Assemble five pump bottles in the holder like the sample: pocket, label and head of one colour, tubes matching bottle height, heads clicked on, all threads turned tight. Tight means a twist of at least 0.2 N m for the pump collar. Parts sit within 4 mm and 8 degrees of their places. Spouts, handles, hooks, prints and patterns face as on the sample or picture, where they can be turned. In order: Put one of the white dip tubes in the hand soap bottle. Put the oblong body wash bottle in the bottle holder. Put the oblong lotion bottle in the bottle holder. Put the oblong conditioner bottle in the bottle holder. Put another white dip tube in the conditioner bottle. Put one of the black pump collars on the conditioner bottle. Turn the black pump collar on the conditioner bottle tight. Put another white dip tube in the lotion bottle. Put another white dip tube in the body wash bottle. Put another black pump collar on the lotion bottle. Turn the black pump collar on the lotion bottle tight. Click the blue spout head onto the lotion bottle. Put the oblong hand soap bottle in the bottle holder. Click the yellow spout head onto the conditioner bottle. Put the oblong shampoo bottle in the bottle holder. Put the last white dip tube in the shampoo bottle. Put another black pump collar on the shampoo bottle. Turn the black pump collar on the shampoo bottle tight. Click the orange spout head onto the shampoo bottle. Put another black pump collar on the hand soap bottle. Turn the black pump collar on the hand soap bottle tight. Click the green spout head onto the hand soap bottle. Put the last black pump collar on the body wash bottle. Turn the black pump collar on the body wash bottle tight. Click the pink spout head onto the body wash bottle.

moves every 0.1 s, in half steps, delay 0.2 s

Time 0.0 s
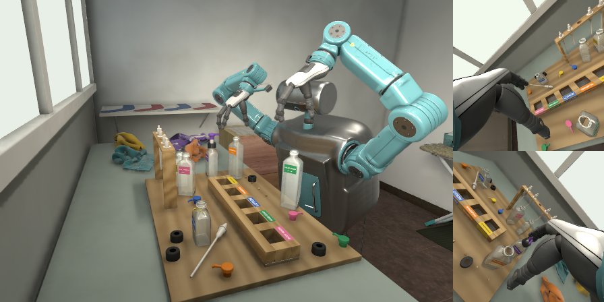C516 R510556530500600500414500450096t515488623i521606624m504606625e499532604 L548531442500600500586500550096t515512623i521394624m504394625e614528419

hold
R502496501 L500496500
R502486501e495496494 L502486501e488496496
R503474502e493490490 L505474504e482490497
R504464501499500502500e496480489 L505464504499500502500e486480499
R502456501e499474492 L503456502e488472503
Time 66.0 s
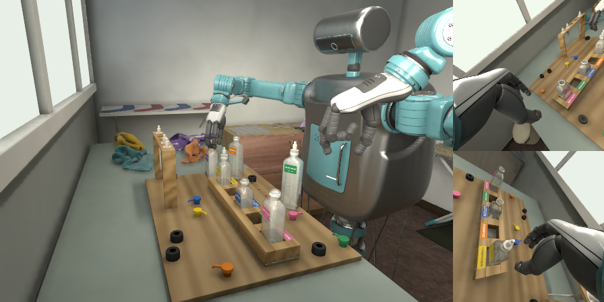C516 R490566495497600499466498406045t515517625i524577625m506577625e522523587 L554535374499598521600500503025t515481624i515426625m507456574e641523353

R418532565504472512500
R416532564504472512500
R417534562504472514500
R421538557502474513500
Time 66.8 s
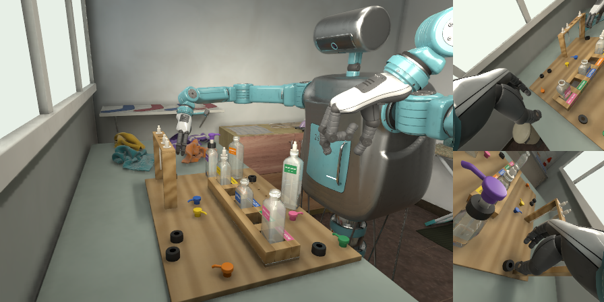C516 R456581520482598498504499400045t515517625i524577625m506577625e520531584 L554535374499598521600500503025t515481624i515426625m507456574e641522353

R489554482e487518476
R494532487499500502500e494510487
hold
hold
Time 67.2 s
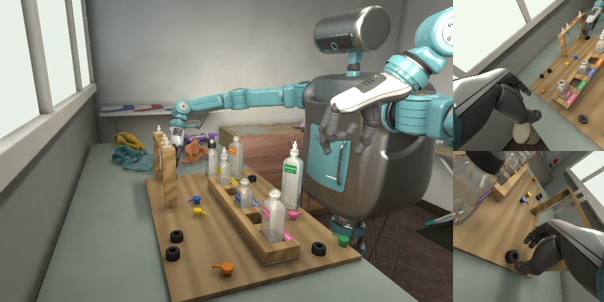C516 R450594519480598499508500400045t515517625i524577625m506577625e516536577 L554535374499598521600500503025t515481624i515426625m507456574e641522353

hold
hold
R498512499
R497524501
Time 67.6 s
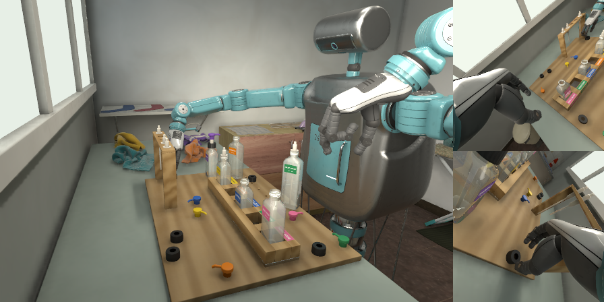C516 R450595518479598498508500400045t515517625i524577625m506577625e516537577 L554535374499598521600500503025t515481624i515426625m507456574e641522353

R496538501
R494542500
R494536498
R496526499
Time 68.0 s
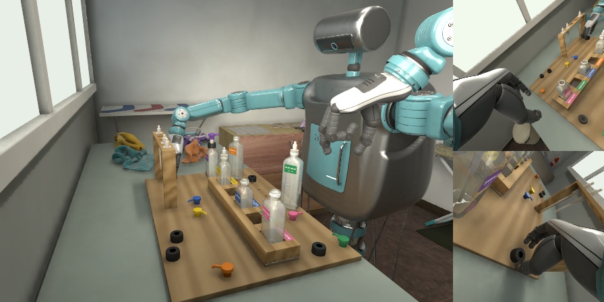C516 R449601518479598498508500400045t515517625i524577625m506577625e515539576 L554535374499598521600500503025t515481624i515426625m507456574e641522353

hold
R500504500
hold
hold
Rt500506500i500495500m500495500
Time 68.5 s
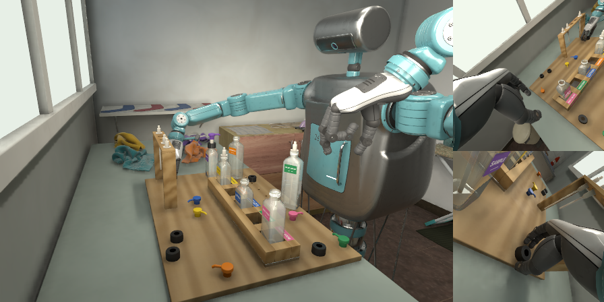C516 R449605518479598498508499400045t515517625i524576625m506577625e515542574 L554535374499598521600500503025t515481624i515426625m507456574e641522353

hold
Rt500506500i500495500
Rt500505500i500494500m500496500
Rt500505500m500496500
Rt500505500i500494500m501496501
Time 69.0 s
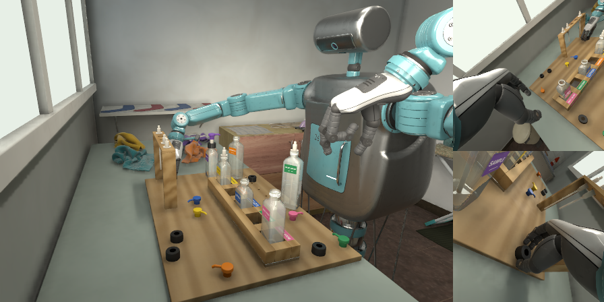C516 R449605518479598498508499400036t515523625i524575626m506572625e515542573 L554535374499598521600500503025t515481624i515426625m507456574e641522353

Rt500505499i500493499m501496500
Rt499500500i500492500m501500500
Ri500492499
Rt500505499i499496499m499497499
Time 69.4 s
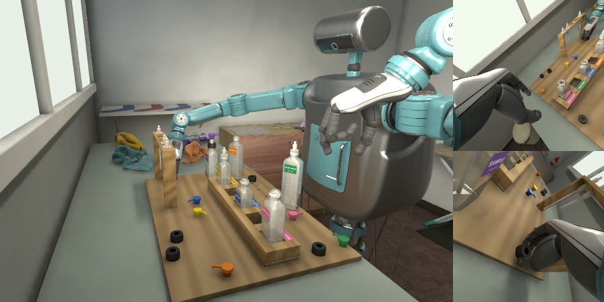C516 R449605518479598497508499400028t516527625i524571626m507568626e515542573 L554535374499598521600500503025t515481624i515426625m507456574e641522353

Rt501514497i499494498m499493498
Rt502521494i498491498m499490497
R501496504t502521494i499490498m500490497
R503484503i499489497
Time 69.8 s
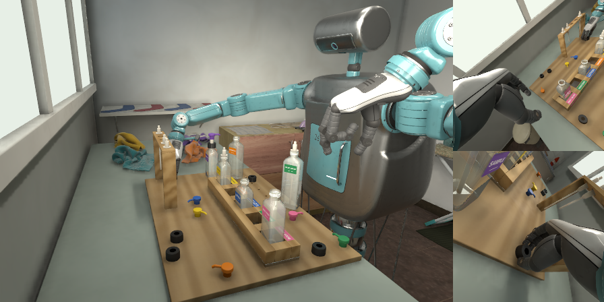C516 R449605518479598498508499400027t515528624i524570626m506568625e515542574 L554535374499598521600500503025t515481624i515426625m507456574e641522353

R505460504
R509434505
R512418513e509458529
R514414522
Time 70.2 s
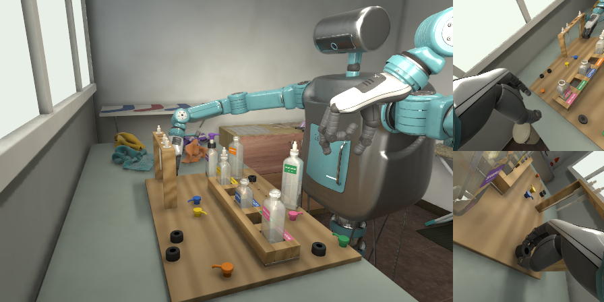C516 R450600519479598498508500400025t515528624i524569625m507567625e515540575 L554535374499598521600500503025t515481624i515426625m507456574e641523353

R521416520500502500500
R535420504500504500500
R549424481501506498500
R558428461501510498500
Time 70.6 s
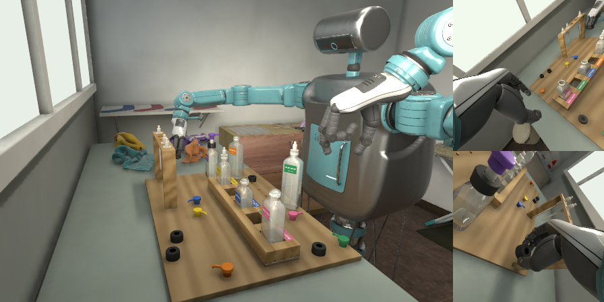C516 R453582522479598498507500400025t515528624i525569625m507567625e518532582 L554535374499598521600500503025t515481624i515426625m507456574e641523353

R564432450500512500500
R569436448500512500500
R574444445498512499500e509472510
R578456440499512497500e502474501
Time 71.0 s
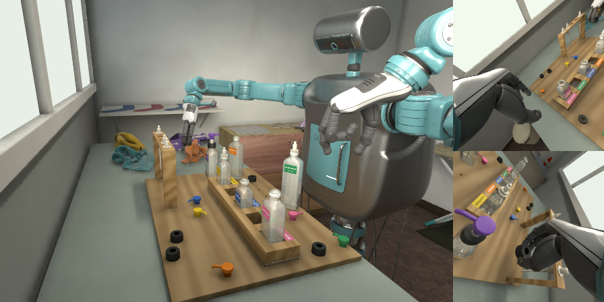C516 R466567514478598501500500400025t515528624i525569625m507567625e522526588 L554535374499598521600500503025t515481624i515426625m507456574e641523353

R583474438499514497500e498480495
R584490434501514498500e491484489
R584502436500512500500
R580512439498510499500
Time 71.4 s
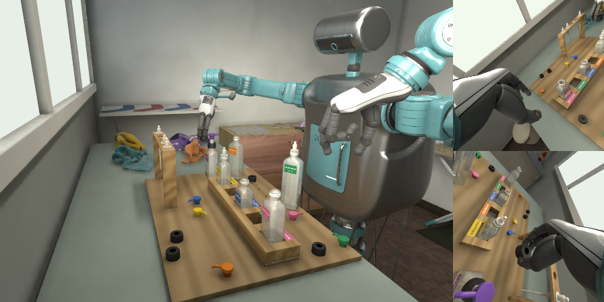C516 R483559501479598502490500400025t515528624i525569625m507567625e523521588 L554535374499598521600500503025t515481624i515426625m507456574e641523353

R566516451498510499500
R546512465499508497500t503520494i498490498
R526508479
hold
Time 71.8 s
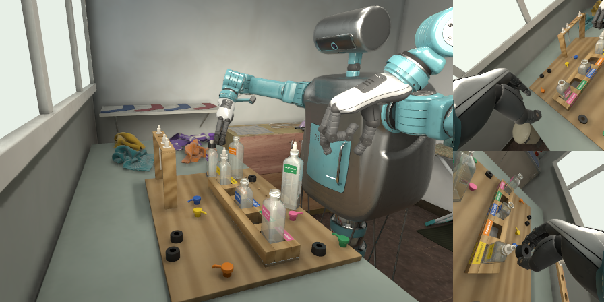C516 R498561490479598504483500401025t515528624i525569625m507567625e520520584 L554535374499598521600500503025t515481624i515426625m507456574e641523353

hold
R500500500
hold
R500502500
R499510504
R496522505
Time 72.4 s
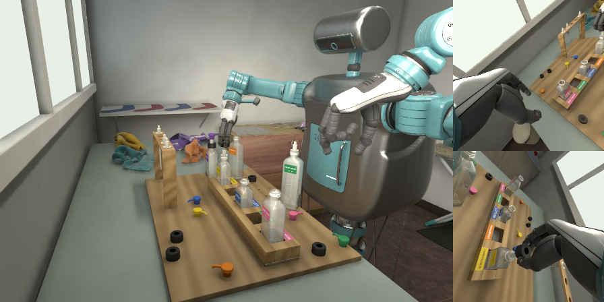C516 R500562488480598504482500402025t516528625i524570626m507567625e519519582 L554535374499598521600500503025t515481624i515426625m507456574e641522353

R497530503
R497532501
R500532500
R502528501
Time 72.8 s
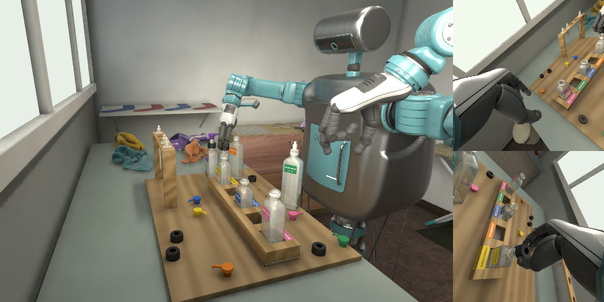C516 R499566489480598504482500402025t516528625i524570626m507567625e519521583 L554535374499598521600500503025t515481624i515426625m507456574e641522353

R502524501
R500518500
R500512500
hold
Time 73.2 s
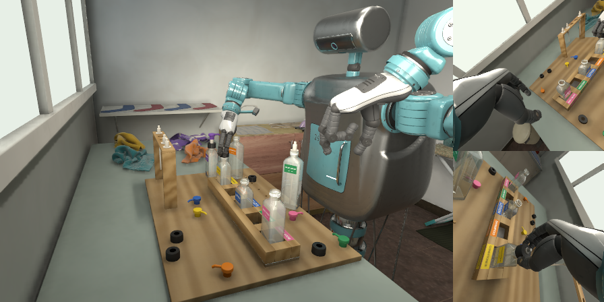C516 R500572489480598504482500402025t516528625i524570626m507567625e519524583 L554535374499598521600500503025t515481624i515426625m507456574e641522353

R500502500
hold
hold
R500502500500506500500
R500502500500514500500
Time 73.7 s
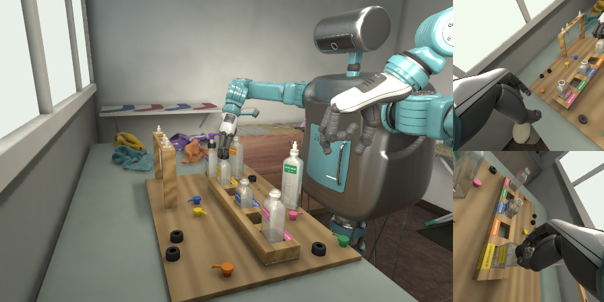C516 R499573489480598504482500402025t516528625i524569626m507567625e519525583 L554535374499598521600500503025t515481624i515426625m507456574e641522353

R501502498500522500500
R501502498500530500500e492492487
R501502498500534500500
R500502500500534500500
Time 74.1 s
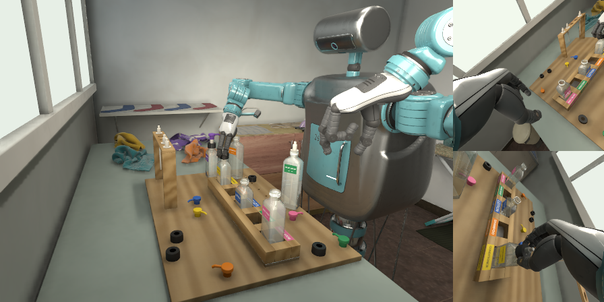C516 R499573489480598505473500404025t516528625i524569626m507567625e518525582 L554535374499598521600500503025t515481624i515426625m507456574e641522353

R500502500500534500500
R501502498500534500500
R501502498502534501500
R501502498502532501500
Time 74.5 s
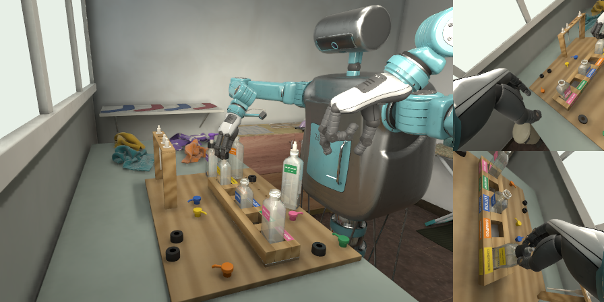C516 R500573489482598510451499413025t516528625i524569626m507567625e516524579 L554535374499598521600500503025t515481624i515426625m507456574e641522353

R500502500500526500500
R500502500500520500500
hold
Rt501520493m499490496
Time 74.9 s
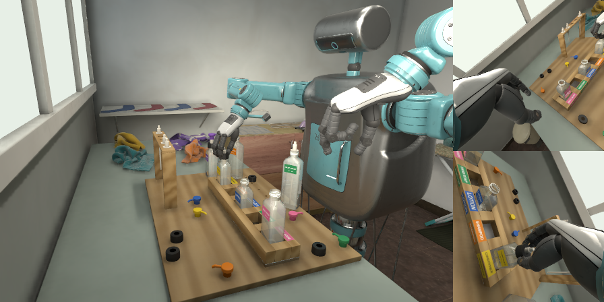C516 R500573489484598514433499426025t516528625i524569626m507567625e513524573 L554535374499598521600500503025t515481624i515426625m507456574e641522353

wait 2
Rt501510498i499495499m500495499
Rt501500500i501500500m501500500
Rt500499500i500501500m501501500
Rt500499500i500502500m500502500
Rt500499500i500503500m500502500
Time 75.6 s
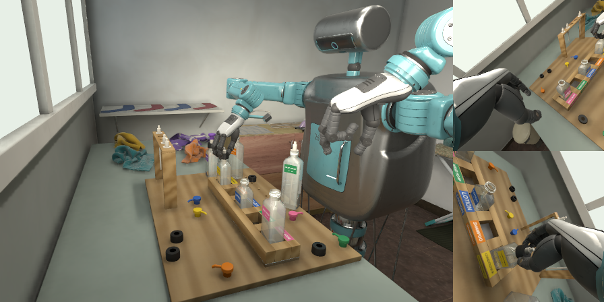C516 R500573489485598515430500429027t515527624i524570626m506567625e513524572 L554535374499598521600500503025t515481624i515426625m507456574e641522353

Rt500498500i500503500m500503500
Rt500490500i500507500m500508500
Rt500491500i500504500
Rt500494500m500505500
hold
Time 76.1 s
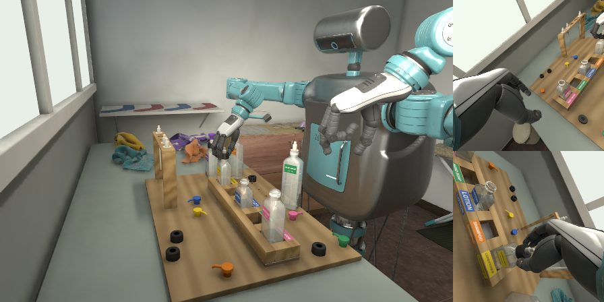C516 R500573489485598515430500429035t515523625i524574626m507571625e513524572 L554535374499598521600500503025t515481624i515426625m507456574e641522353

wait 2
R500498500
hold
R498500499497498497500
R498502499494494492500
